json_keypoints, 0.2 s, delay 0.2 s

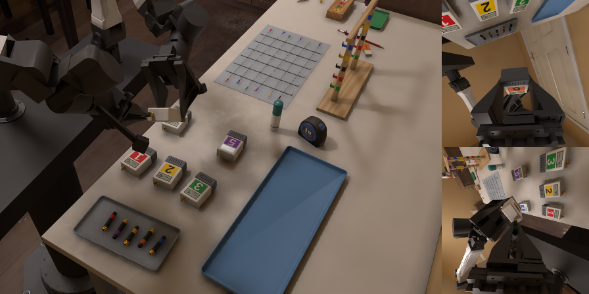R 384 -16 238, 7 77 -63, -37 -56 -74, 8. L 400 69 181, 24 -93 -29, 95 15 29, 49. Camera 755 -522 811, -25 63 -73, 91 41 4
{"right": {"points": [375.8, -108.5, 314.0, 389.2, -7.5, 248.9, 378.5, -23.6, 228.0]}, "left": {"points": [371.1, 180.6, 215.7, 432.5, 74.7, 191.0, 366.9, 64.0, 171.2]}}

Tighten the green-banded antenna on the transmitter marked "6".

{"right": {"points": [377.4, -107.8, 317.1, 395.9, -12.0, 246.0, 373.8, -19.5, 234.9]}, "left": {"points": [372.5, 181.0, 217.3, 432.4, 74.7, 193.3, 371.5, 64.4, 174.2]}}
